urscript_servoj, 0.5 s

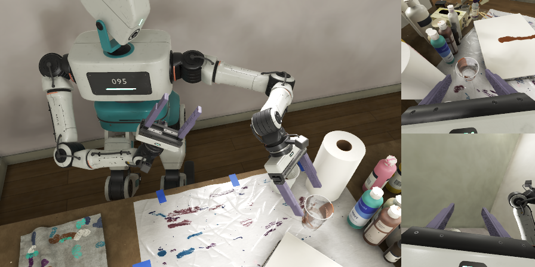R joints 49 -6 -69 88 40 42 -74, 369 218 1096, 4 50 87, -2 87 -50, 85. L joints 71 75 -53 102 -130 96 67, 514 566 876, 41 50 -76, 78 -63 1, 105. Torso joints 168. Camera 978 268 1652, -68 0 -74, 1 100 -1
servoj([0.8479, -0.1024, -1.2004, 1.5298, 0.6918, 0.7415, -1.2984]) # right
rq_move(86) # right
servoj([1.2475, 1.3128, -0.9238, 1.7729, -2.2639, 1.6737, 1.1688]) # left
rq_move(46) # left
set_torso([0.168])

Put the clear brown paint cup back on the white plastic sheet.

servoj([0.8475, -0.1021, -1.2001, 1.5307, 0.6921, 0.7402, -1.2988]) # right
servoj([1.3507, 1.2772, -0.8676, 1.8317, -2.2285, 1.8606, 1.1549]) # left
